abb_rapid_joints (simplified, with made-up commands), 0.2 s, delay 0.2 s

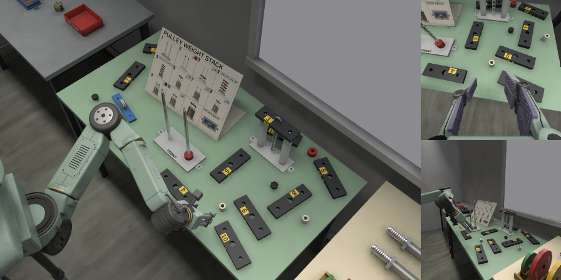R joints -43 103 87 133 111 98 -115, 669 -88 157, 53 24 -81, 41 -91 0, 56. Torso joints 613. Base. Camera 430 -631 1418, 26 51 -82, 89 -46 -1
MoveAbsJ [-42.6,103.1,87.3,133.5,110.6,98.3,-114.7], v10, fine, tool0;
g_MoveTo 56.0;
Set_torso [612.7];
Set_base [0.0,0.0,0.0];

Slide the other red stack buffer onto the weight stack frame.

MoveAbsJ [-33.5,102.5,99.4,133.3,121.7,99.2,-125.7], v300, fine, tool0;
Set_torso [613.5];
